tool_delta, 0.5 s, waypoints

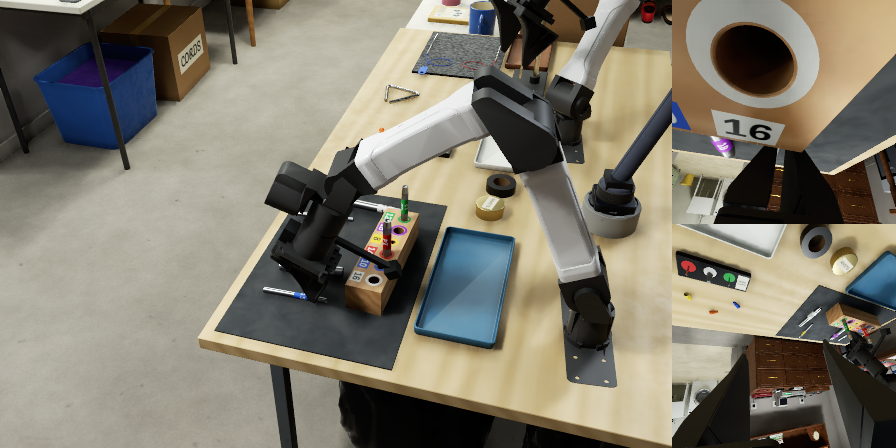R 322 547 1244, -54 82 -19, 32 -1 -95, 75. L -62 776 838, -40 91 12, -30 0 -95, 9. Camera 790, -2 60 80, 100 4 0

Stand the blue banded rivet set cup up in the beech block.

R500500500 L497495480504503487491
